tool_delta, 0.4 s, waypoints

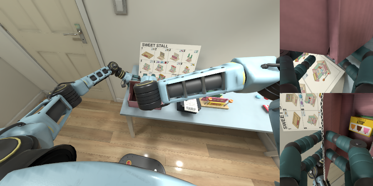R 43 333 333, 10 59 80, -7 81 -59, 0, tips 19 -8 130, 19 4 130, -19 5 130, -19 -8 131. L -10 510 488, 77 64 -5, -63 76 14, 40, tips 19 28 131, 19 -28 131, -19 -28 131, -19 28 131. Base. Head 12 51. Camera 1310, 0 78 63, 100 0 0

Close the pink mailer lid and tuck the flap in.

R500494501501500500500t500521488i500468476m500469477r500533476 L501500500500500500501t500501500i500500500m500500500r500500500 B500500500 E500500
